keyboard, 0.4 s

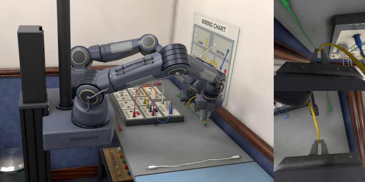R 341 634 1298, -2 97 25, 100 -1 10, 11. L 306 676 1562, -5 71 70, -100 0 -7, 11. Base. Camera 750, 2 37 93, 100 -6 0

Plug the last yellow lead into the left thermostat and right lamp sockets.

R> a46 r51 w69 i2 e9 x11 L> a4 r46 w33 k13 q3 l1 x11
